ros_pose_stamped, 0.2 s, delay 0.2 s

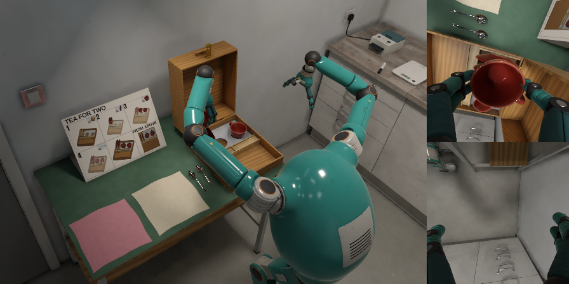R 485 -380 208, 12 1 -99, 99 0 12, 126, tips 0 -91 135, 12 89 136, -12 90 136. L 598 118 231, 0 1 -100, 98 21 0, 73, tips 0 46 145, 12 -43 147, -12 -45 147. Base. Camera -502 962 1446, 55 -46 -70, -60 -80 5
right_pose: {position: {x: 0.4851, y: -0.3804, z: 0.2077}, orientation: {x: 0.705, y: 0.707, z: 0.045, w: 0.039}}
right_gripper: {position: 0.1261}
right_thumb: {thumb_x: 0.0000, thumb_y: -0.0911, thumb_z: 0.1347}
right_index: {index_x: 0.0115, index_y: 0.0895, index_z: 0.1364}
right_middle: {middle_x: -0.0115, middle_y: 0.0898, middle_z: 0.1362}
left_pose: {position: {x: 0.5976, y: 0.1178, z: 0.2309}, orientation: {x: -0.630, y: -0.776, z: -0.004, w: 0.002}}
left_gripper: {position: 0.0728}
left_thumb: {thumb_x: 0.0000, thumb_y: 0.0461, thumb_z: 0.1453}
left_index: {index_x: 0.0115, index_y: -0.0427, index_z: 0.1466}
left_middle: {middle_x: -0.0115, middle_y: -0.0449, middle_z: 0.1467}
base: {forward: 0.0000, left: 0.0000, turn_left: 0.000}

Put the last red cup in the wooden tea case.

right_pose: {position: {x: 0.4850, y: -0.3805, z: 0.2078}, orientation: {x: 0.705, y: 0.707, z: 0.045, w: 0.039}}
right_thumb: {thumb_x: 0.0000, thumb_y: -0.0918, thumb_z: 0.1343}
right_index: {index_x: 0.0115, index_y: 0.0897, index_z: 0.1363}
right_middle: {middle_x: -0.0115, middle_y: 0.0898, middle_z: 0.1361}
left_pose: {position: {x: 0.5845, y: 0.0276, z: 0.2076}, orientation: {x: -0.511, y: -0.860, z: -0.005, w: 0.000}}
left_gripper: {position: 0.0578}
left_thumb: {thumb_x: 0.0000, thumb_y: 0.0354, thumb_z: 0.1446}
left_index: {index_x: 0.0115, index_y: -0.0323, index_z: 0.1457}
left_middle: {middle_x: -0.0115, middle_y: -0.0354, middle_z: 0.1465}
base: {forward: 0.0000, left: 0.0002, turn_left: 0.000}
